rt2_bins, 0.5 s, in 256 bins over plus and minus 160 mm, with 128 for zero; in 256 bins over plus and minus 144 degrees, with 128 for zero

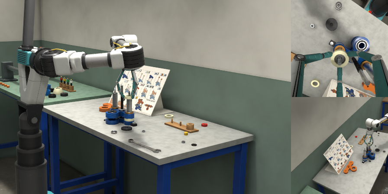R 502 -180 158, 0 0 -100, -2 100 0, 45, tips 0 -29 198, 26 15 199, -25 15 199. Base. Camera -815 -2115 644, 58 79 -21, 81 -59 1

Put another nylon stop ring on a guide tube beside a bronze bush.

0 128 128 81 128 128 128 210 128 128 128 128 128 128 128 128 128 128 128 128
